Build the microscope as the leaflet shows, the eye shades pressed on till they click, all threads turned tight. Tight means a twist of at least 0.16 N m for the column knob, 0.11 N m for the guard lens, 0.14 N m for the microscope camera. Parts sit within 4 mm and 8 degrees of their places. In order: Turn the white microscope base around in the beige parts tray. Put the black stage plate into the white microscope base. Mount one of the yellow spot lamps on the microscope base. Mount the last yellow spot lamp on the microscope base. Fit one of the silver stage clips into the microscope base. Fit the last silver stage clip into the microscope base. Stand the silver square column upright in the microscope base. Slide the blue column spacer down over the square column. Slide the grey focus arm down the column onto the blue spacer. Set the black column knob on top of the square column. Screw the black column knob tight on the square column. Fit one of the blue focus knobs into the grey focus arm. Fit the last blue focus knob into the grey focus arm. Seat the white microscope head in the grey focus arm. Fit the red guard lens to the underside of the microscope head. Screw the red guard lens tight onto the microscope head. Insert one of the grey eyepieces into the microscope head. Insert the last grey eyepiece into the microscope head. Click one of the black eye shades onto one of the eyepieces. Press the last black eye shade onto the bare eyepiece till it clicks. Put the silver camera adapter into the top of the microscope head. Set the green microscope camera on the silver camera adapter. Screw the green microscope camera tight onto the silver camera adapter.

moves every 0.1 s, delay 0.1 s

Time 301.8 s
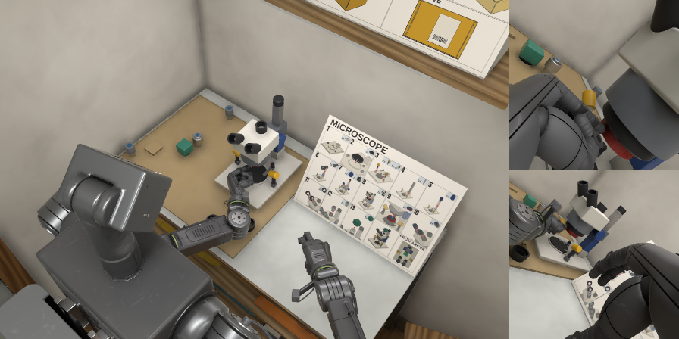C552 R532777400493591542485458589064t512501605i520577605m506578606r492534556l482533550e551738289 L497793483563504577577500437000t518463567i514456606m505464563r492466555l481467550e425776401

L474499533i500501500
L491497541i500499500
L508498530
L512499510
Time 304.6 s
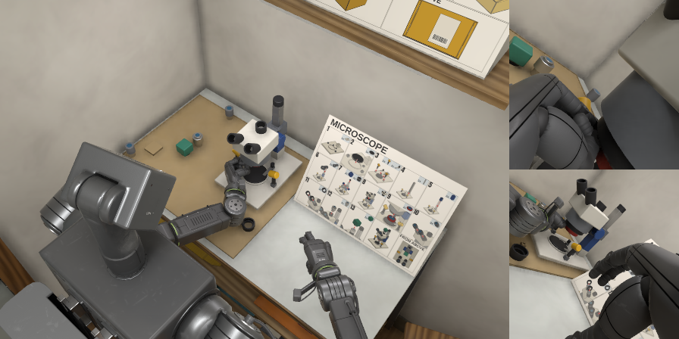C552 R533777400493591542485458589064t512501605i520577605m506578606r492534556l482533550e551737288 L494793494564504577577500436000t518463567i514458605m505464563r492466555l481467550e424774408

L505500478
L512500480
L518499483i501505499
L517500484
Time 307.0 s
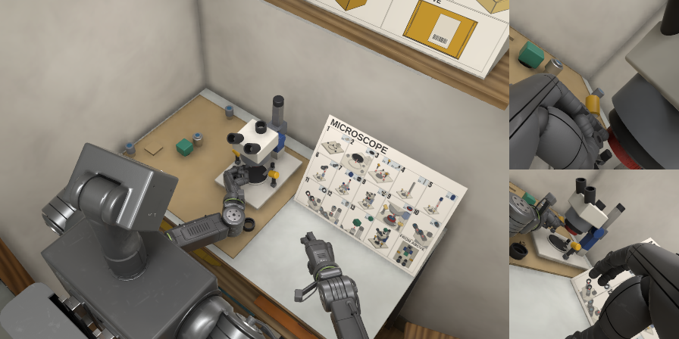C552 R533777400493591542485458589064t512501605i520577605m506578606r492534556l482533550e551738288 L492793488564504577577500436000t518463567i515463603m505464563r492466555l481467550e420776403

L512499509i500499500
L507500490
L502499481
L502500478i500499500
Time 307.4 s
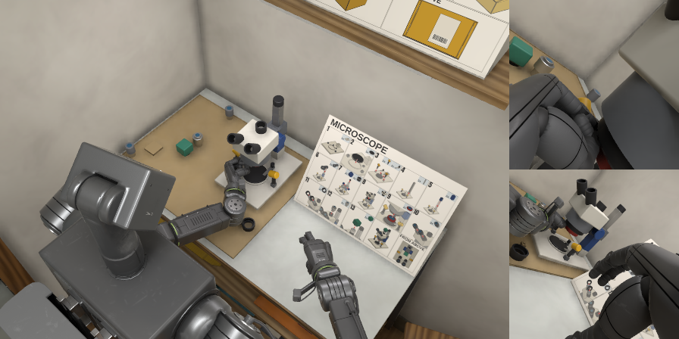C552 R533777400493591542485458589064t512501605i520577605m506578606r492534556l482533550e551737288 L494793494564504577577500436000t518463567i515460604m505464563r492466555l481467550e424774408

L506500477
L513500479
L519499483i500503499
L518500484i500504499
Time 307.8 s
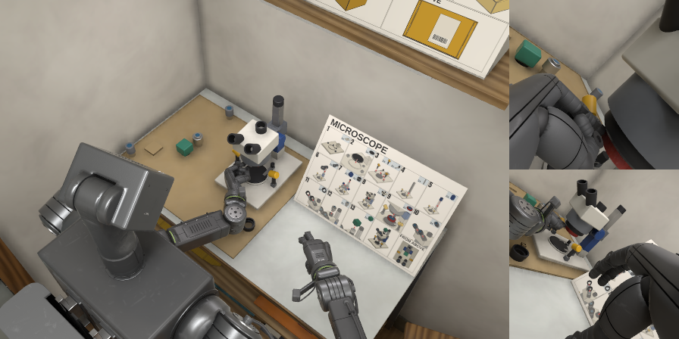C552 R532777400493591542485458589064t512501605i520577605m506578606r492534556l482533550e551737288 L494793488563504577577500437000t518463567i514456606m505464563r492466555l481467550e423776403

L511500486
L491501498i501508498e486503499
L474500514i501511497e473504506
L477499532i501508497e484498519
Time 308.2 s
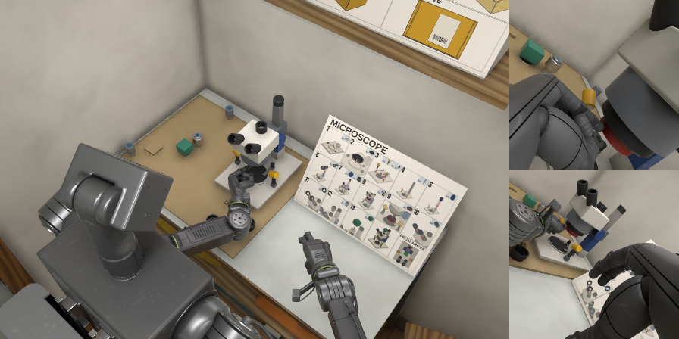C552 R533777400493591542485458589064t512501605i520577605m506578606r492534556l482533550e551738289 L497793483563504577577500437000t518463567i513454606m505464563r492466555l481467550e424776401

L493497541
L507497529i500499500
L511499510i499496501
L507500490
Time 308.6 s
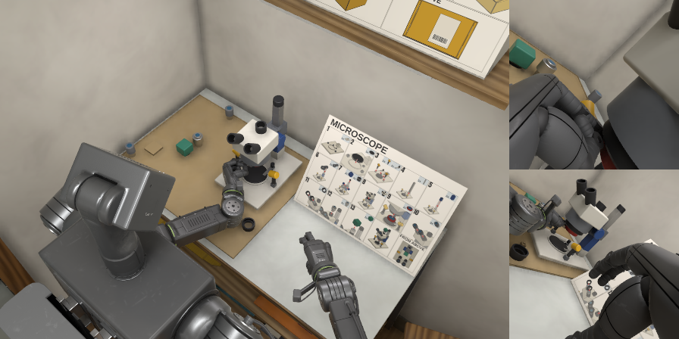C552 R533777400493591542485458589064t512501605i520577605m506578606r492534556l482533550e551737288 L493793495564504577577500436000t518464568i515463604m505464563r492466555l481467550e423774408

L503500482i500498501
L502500478i500498501
L505500477
L511500479
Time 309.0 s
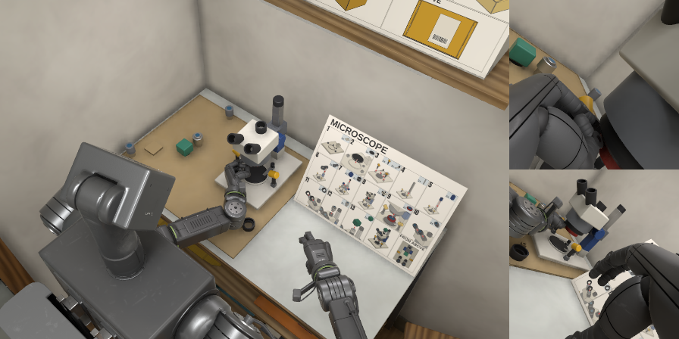C552 R533777400493591542485458589064t512501605i520577605m506578606r492534556l482533550e551737288 L494793491564504577577500436000t518463567i514454606m505464563r492466555l481467550e423775406

L516499482i501509497
L515499482i501513497
L509499483i502519495
L489500494i503525494
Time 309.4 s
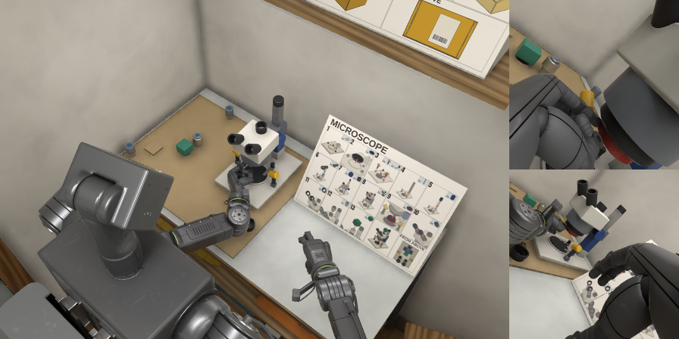C552 R532777400493591542485458589064t512501605i520577605m506578606r492534556l482533550e551737289 L497793486563504578578500437000t518463567i512441608m505464563r492466555l481467550e425775403

L471498509i504524494
L469497513i503516494e472503505
L478497507
L491499502i500501500
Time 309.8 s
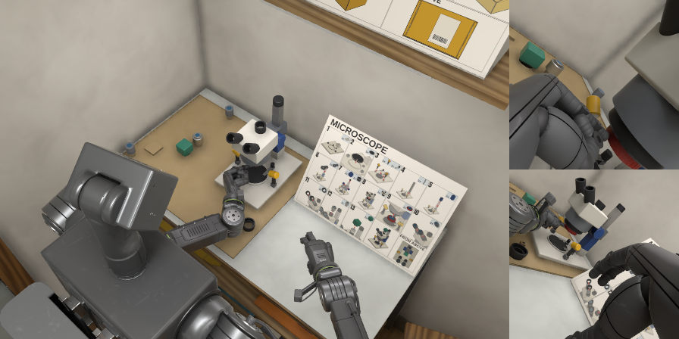C552 R533777400493591542485458589064t512501605i520577605m506578606r492534556l482533550e551737288 L491793486564504577577500436000t518463568i515465603m505464563r492466555l481467550e419777402

Li499497501
hold
hold
Li500498501
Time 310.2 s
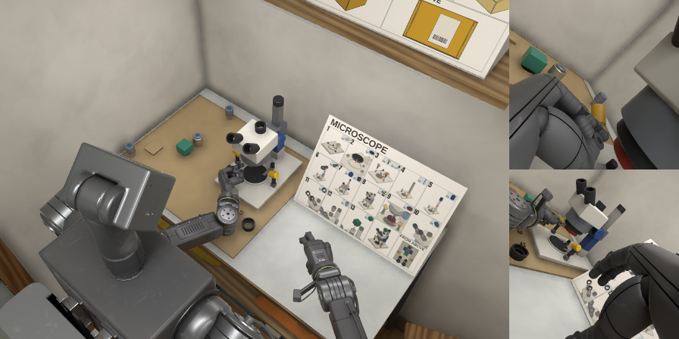C552 R533777400493591542485458589064t512501605i520577605m506578606r492534556l482533550e551737288 L489793487564504577577500436000t518464568i515464603m505464563r492466555l481467550e417777402

L502499509500501500500
L509499527
L513498532500502500500i499498501
L513499519
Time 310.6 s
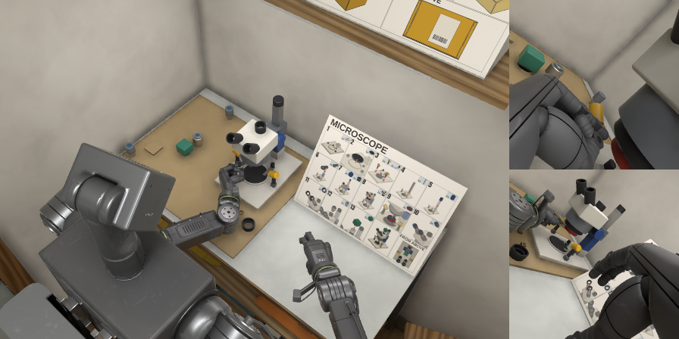C552 R533777400493591542485458589064t512501605i520577605m506578606r492534556l482533550e551737288 L490793490565504576576500435000t518463568i515462604m505464563r492466555l481467550e419776405

L508499499
L502499485i500499500
L500499480i500499500
L502500478
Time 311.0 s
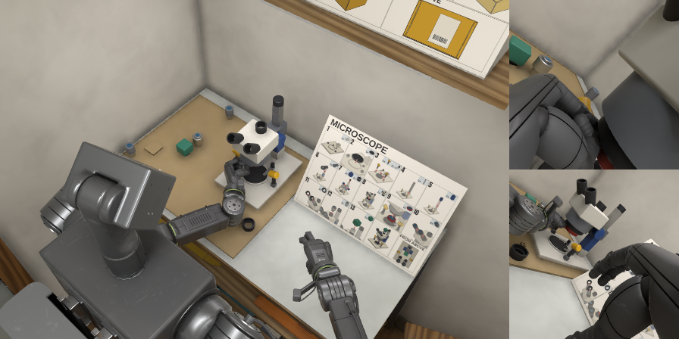C552 R533777400493591542485458589064t512501605i520577605m506578606r492534556l482533550e551737288 L494793494565504576576500435000t518463567i514458605m505464563r492466555l481467550e423775407

L508500479
L515500481
L517499482
L514500481i501506499
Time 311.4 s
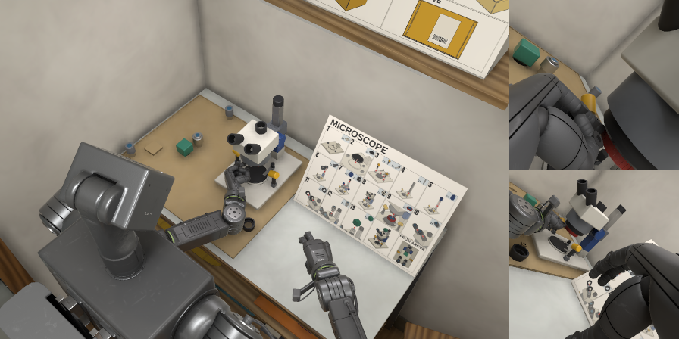C552 R532777400493591542485458589064t512501605i520577605m506578606r492534556l482533550e551737288 L495793487565504576576500435000t518463567i513452607m505464563r492466555l481467550e423776403

L500500488i501511497
L479500503i502515497e477504502
L468499514i502512497
L473500513i500503499
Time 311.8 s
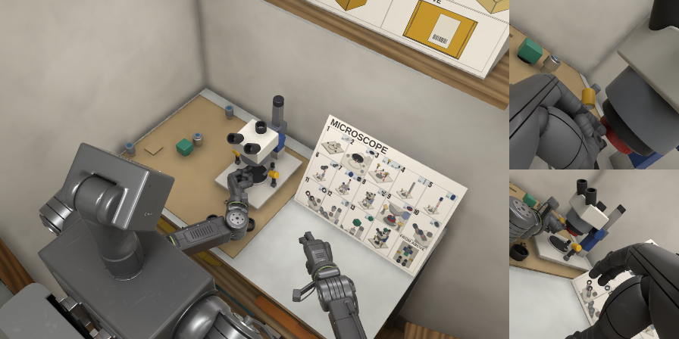C552 R533777400493591542485458589064t512501605i520577605m506578606r492534556l482533550e551738288 L496793484565504576576500435000t518463567i514459605m505464563r492466555l481467550e422777401

Li500499500
L495499501
hold
hold
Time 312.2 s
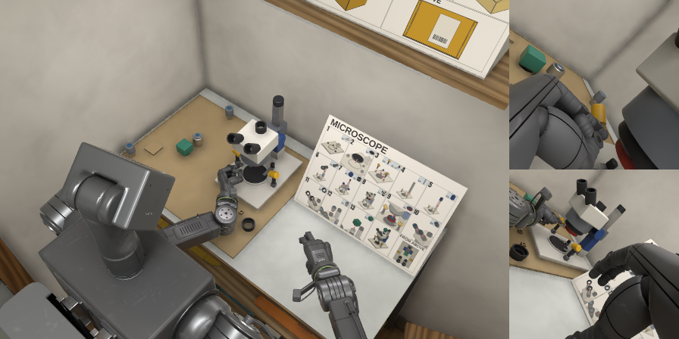C552 R533777400493591542485458589064t512501605i520577605m506578606r492534556l482533550e551737288 L489793487566504575575500434000t518463567i515462604m505464563r492466555l481467550e416777403

L499499498500505500500i500499500e490499506
L500498497500511500500e481499508
L500497496500516500500i499497501
L500497496501517500500i499497501
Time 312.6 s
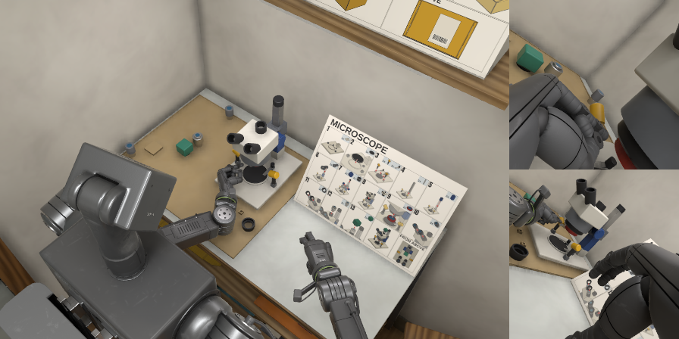C552 R533777400493591542485458589064t512501605i520577605m506578606r492534556l482533550e551737288 L489793487569504572572500431000t518463568i515463604m505464563r492466555l481467550e413777404

L500497496501515501500i499497501
L501498496500512501500i500499500
L500498497500508500500i500499500
hold
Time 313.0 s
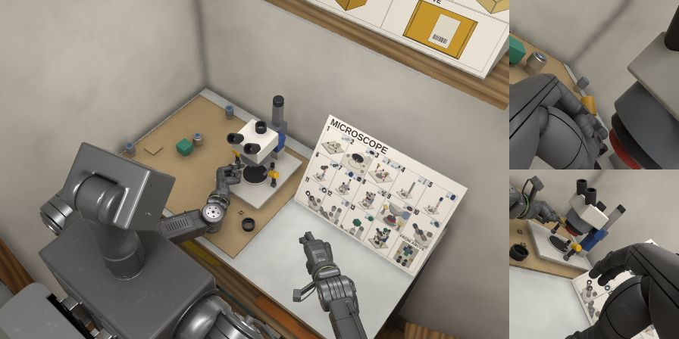C552 R533777400493591542485458589064t512501605i520577605m506578606r492534556l482533550e551737288 L490792485581505559559501419000t518463568i515461604m505464563r492466555l481467550e405776406

hold
hold
hold
Lt500499507i499491503
Lt498507525i497475505
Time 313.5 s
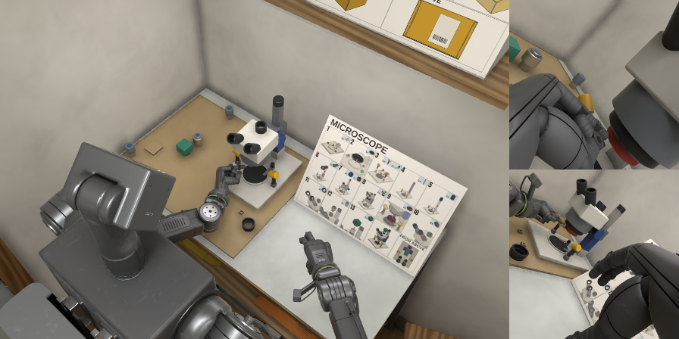C552 R533777400493591542485458589064t512501605i520577605m506578606r492534556l482533550e551737288 L490792484583504556556501417000t518463568i515462604m505464563r492466555l481467550e404776407

Lt496527536i497459502l501500500
Lt496543529i499458498
Lt497540514i500470496
Lt499526501i501484496l501500500
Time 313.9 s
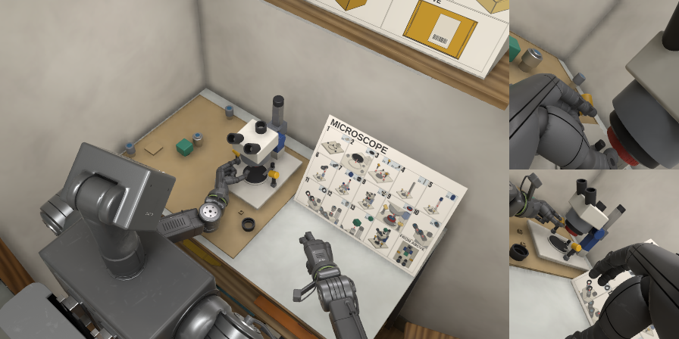C552 R533777400493591542485458589064t512501605i520577605m506578606r492534556l482533550e551737288 L490792484583504556556501417038t514493605i512421607m505464563r492466555l482467550e404776407

hold
hold
Lt500497501i500502501
Lt499492501i499505500
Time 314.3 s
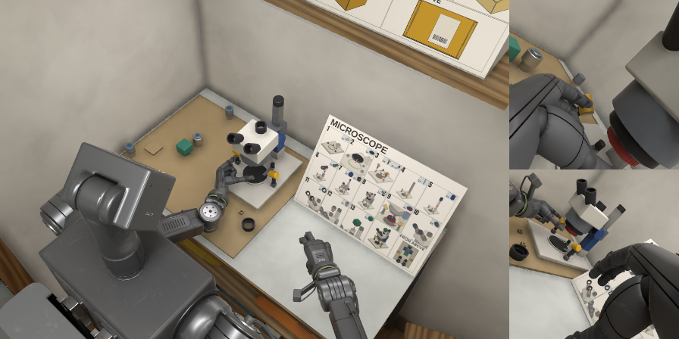C552 R533777400493591542485458589064t512501605i520577605m506578606r492534556l482533550e551737288 L490792484583504556556501417058t513510603i513415605m505464563r492466555l482467550e404776407

hold
Li500504500
Lt500496500i500503500
Li500504500
Lt501500500i500500499
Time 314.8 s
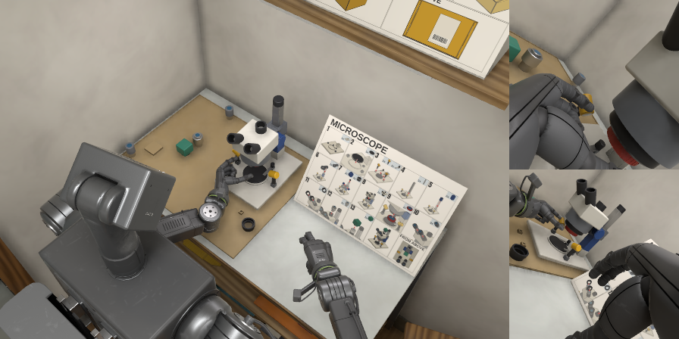C552 R533777400493591542485458589064t512501605i520577605m506578606r492534556l482533550e551737288 L490792484583504556556501417044t512500605i512422605m505464563r492466555l482467550e404776407

Lt500498500i500501500
Lt500500499i500501500
L504500504t500499500i500504501
L511500509t500495501i500508501m500500499r500500499l500500499
L518500513t500499500i500501500m501500500r500500501l500500501
L520500514t500495500i500503500m500500499r500500499l500499500
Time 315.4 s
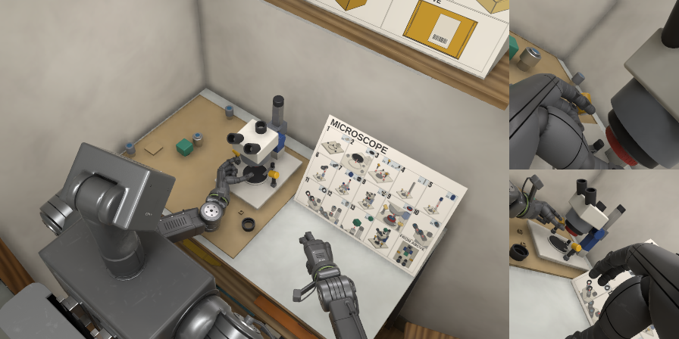C552 R533777400493591542485458589064t512501605i520577605m506578606r492534556l482533550e551737288 L492792486583504556556501417041t513499605i512426606m505464562r492466555l482467550e405776407

L518500512t500492500i501506500m500500498r500500498l500499498
L514500510t500501500i500497500m500500501r499500500l501500500
L509500506t500503500m500500501r500500501l500501501
Ll500500501
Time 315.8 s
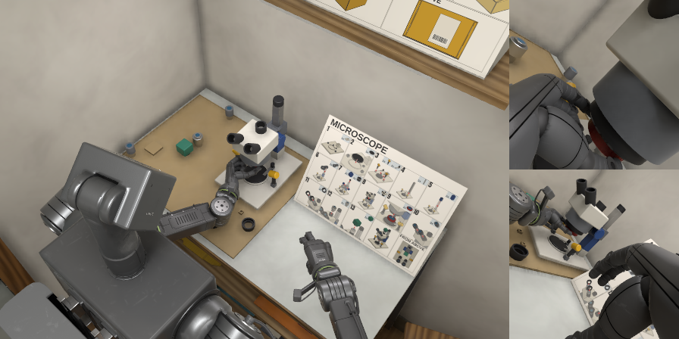C552 R533777400493591542485458589064t512501605i520577605m506578606r492534556l482533550e551737288 L498792490583504556556501417033t513492605i513430606m505464561r492466554l482467549e413775411

hold
Li500499500
Lt500496500i500503500
hold
hold
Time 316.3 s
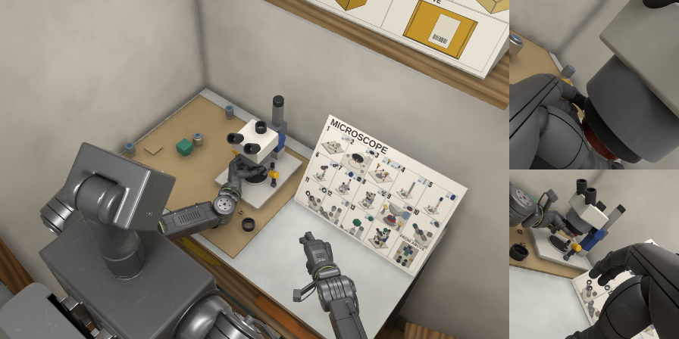C552 R533777400493591542485458589064t512501605i520577605m506578606r492534556l482533550e551737288 L500792491583504556556501417038t513495605i513425606m505464562r492466555l482467550e415774411

Lt500497500i500503500
Li500503500
Lt500497500
Lt500497500i500503500
Lt500497500i500503500
Lt500501500i500499500
Lt500496500i500504500m500500499r500500499
Lt501491499i501509499m500500497r500500498l500500498
Lt501488499i501512499l501500498
L499499500500498500500m500500497r500500497
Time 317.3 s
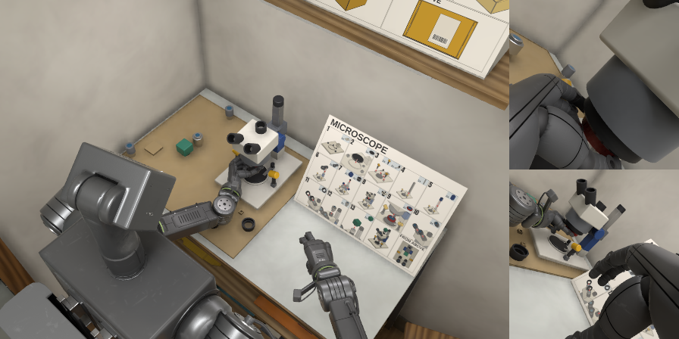C552 R533777400493591542485458589064t512501605i520577605m506578606r492534556l482533550e551737288 L499792491583504556556501417031t513491605i513430606m505464561r492466555l482467549e414774411

L499499499500495500500t500487498i501513498m500500497l501500498
L500499498500493500500r500500498
L500500498500492500500m500500497r500500498l500500498
L500500499500494500500t501487499i501512499r500500498l500500498
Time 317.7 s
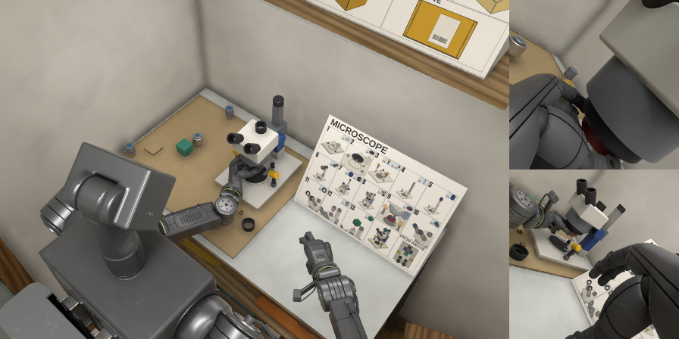C552 R533777400493591542485458589064t512501605i520577605m506578606r492534556l482533550e551737288 L500792491580504559559501419030t512490604i513431605m505463558r492466552l483467547e416775410

L499499499500496500500
Lm500500498r500500498l500500498
hold
hold
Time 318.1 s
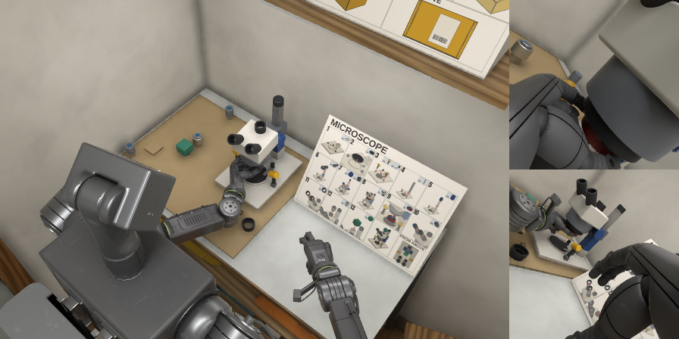C552 R533777400493591542485458589064t512501605i520577605m506578606r492534556l482533550e551737288 L500792491577505563563501423030t513489604i513431605m505463555r492466550l482467545e419775409

Lt501492499i501509499
Lt500498500i500502500
Lt500501500i500499500m500500501r500500501l500500501
Lt500501500i500498500
Lt500502500i500498500
L499500500t500502500i500498500
Lt500506500i500496500m500500502r500500501l500500501
Lt500505500i500497500m500500504r500500502l500501503
Lm500500505
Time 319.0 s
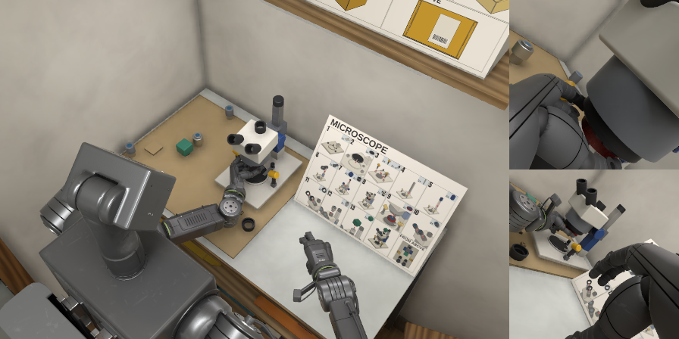C552 R533777400493591542485458589064t512501605i520577605m506578606r492534556l482533550e551737288 L500792491577505564564501423035t512493604i513427605m505464555r492466550l482467545e419775409

Lt500501500m500500505r500500502l500500503
Lr500500502
Lm500500502
Lr500500502l501500501
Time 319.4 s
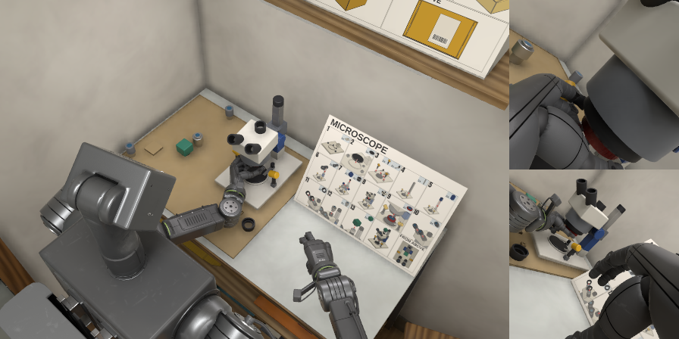C552 R533777400493591542485458589064t512501605i520577605m506578606r492534556l482533550e551737288 L500792491577505564564501423040t512497604i513425605m505464561r492467553l482467549e419775409

hold
Lr500500502l500500501
Ll500500501
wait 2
Lt500501500i500498500
hold
L497499498
L490498492t500501500e488503497
L482498486e478505494
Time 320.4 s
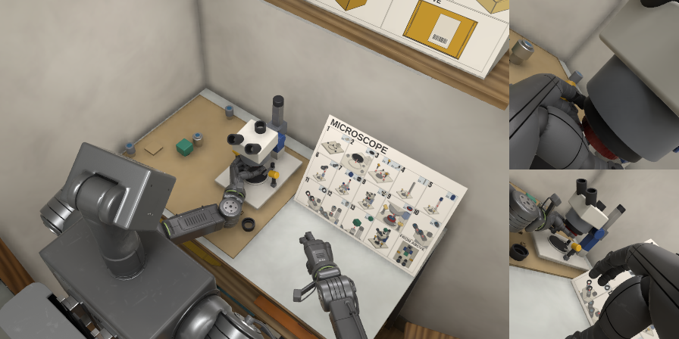C552 R533777400493591542485458589064t512501605i520577605m506578606r492534556l482533550e551737288 L499792491577505564564501423041t512497604i513423605m505464562r492467555l482467550e419775409

L476497481e471505493
L475498479e470504491
L475497478500501499500
L478497481
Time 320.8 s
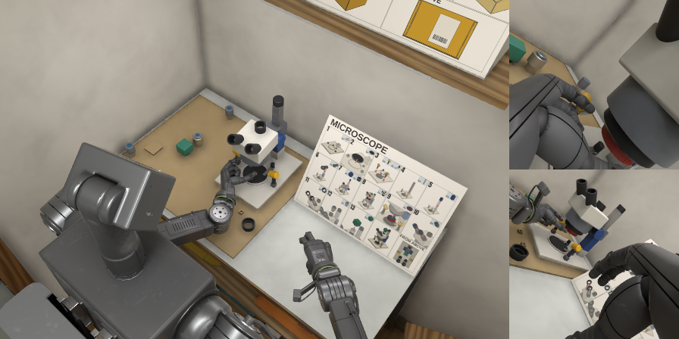C552 R533777400493591542485458589064t512501605i520577605m506578606r492534556l482533550e551737288 L492792484577505564564501423042t512498604i513423605m505464562r492467555l482467550e410776407

L487498489
L495500497500499500500
L500501501
hold
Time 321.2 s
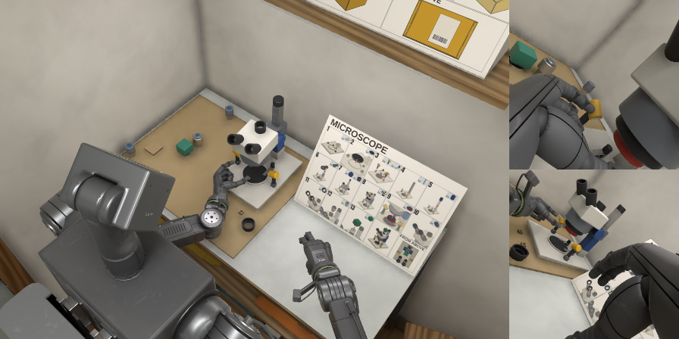C552 R533777400493591542485458589064t512501605i520577605m506578606r492534556l482533550e551737288 L488791481577505563564500423042t512498604i513423605m505464562r492467555l482467550e403777404

hold
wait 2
Lt500502500i501497500m500500506
Lt500506500i504493500m499496522
Lt500510499i505490499m499476538
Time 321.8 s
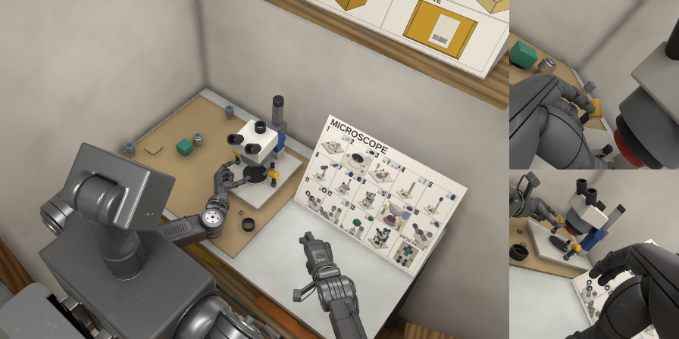C552 R533777400493591542485458589064t512501605i520577605m506578606r492534556l482533550e551737288 L488792481577505564564500423042t512498604i513423605m505464563r492467555l482467550e404777404

Lt500510499i506491499m500455536
Li504494499m501452521
Lm501469505
Lm501484500
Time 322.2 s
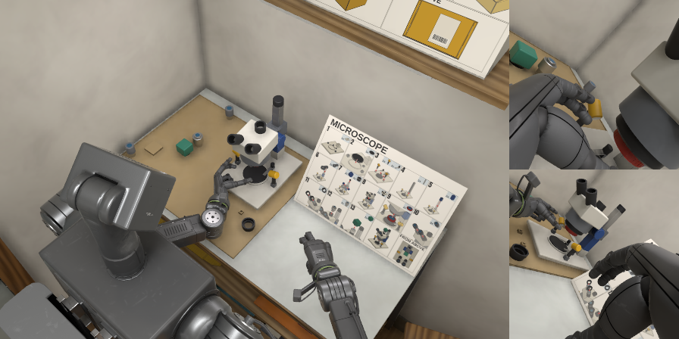C552 R533777400493591542485458589064t512501605i520577605m506578606r492534556l482533550e551737288 L488792481577505564564500423078t512509603i519411604m505426605r492467555l482467550e404777404

hold
L498499500t500495501i500502500m500503500
L485494504501504502500t500489501i500507501m500511500
L467486508502509504500t500485501i500512501m500512500
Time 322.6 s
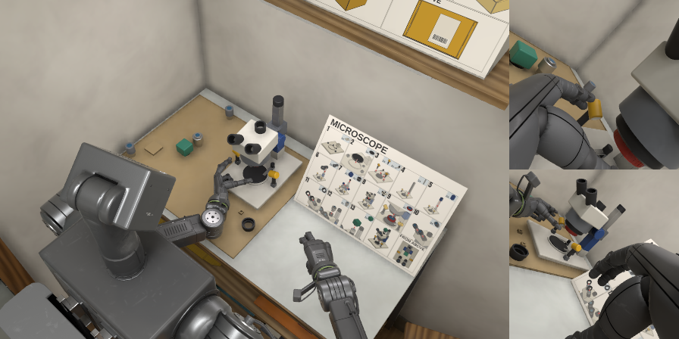C552 R533777400493591542485458589064t512501605i520577605m506578606r492534556l482533550e551737288 L488792481577505564564500423081t512509604i520411604m505411605r492467555l482467550e404777404

L448480513503514508500t500488500i500514500m500512500
L436475516504518510500t500489500i500512500m500512500e415468524
L430476519505521514500t500495500i500511500m500511500
L429479522506523517500t500494500i500506500m500505500
